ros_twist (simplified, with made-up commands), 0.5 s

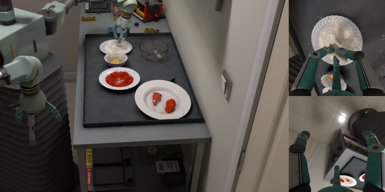R 416 -320 229, 0 0 -100, -50 86 0, 142, tips 0 -82 147, 71 41 147, -71 41 147. L 187 653 74, -23 -6 -97, 48 86 -17, 14, tips 0 13 147, 14 -8 147, -14 -10 148. Base. Camera 1189 -1067 1108, -35 73 -59, 89 46 3

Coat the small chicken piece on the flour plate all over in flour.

right_twist: {linear: {x: -0.001, y: -0.001, z: 0.000}, angular: {x: 0.00, y: 0.00, z: 0.00}}
right_gripper: {position: 0.142}
right_thumb: {thumb_x: 0.000, thumb_y: 0.000, thumb_z: 0.000}
right_index: {index_x: 0.000, index_y: 0.000, index_z: 0.000}
right_middle: {middle_x: 0.000, middle_y: 0.000, middle_z: 0.000}
left_twist: {linear: {x: 0.039, y: 0.015, z: 0.002}, angular: {x: -0.11, y: -1.52, z: -0.24}}
left_gripper: {position: 0.000}
left_thumb: {thumb_x: 0.000, thumb_y: 0.000, thumb_z: 0.000}
left_index: {index_x: 0.000, index_y: 0.000, index_z: 0.000}
left_middle: {middle_x: 0.000, middle_y: 0.000, middle_z: 0.000}
cmd_vel: {linear: {x: 0.000, y: 0.000}, angular: {z: 0.000}}
